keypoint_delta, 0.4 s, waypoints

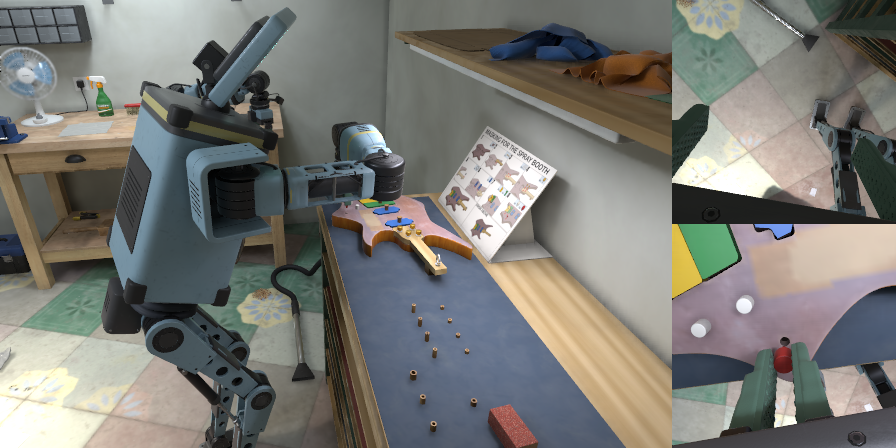R 24 612 1337, 0 100 1, 21 1 -98, 14. L -270 521 1661, 1 100 1, 49 0 -87, 110. Base. Camera 711, -1 46 89, 100 2 0

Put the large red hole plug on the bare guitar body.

R499505500503500487497500513 L500500500
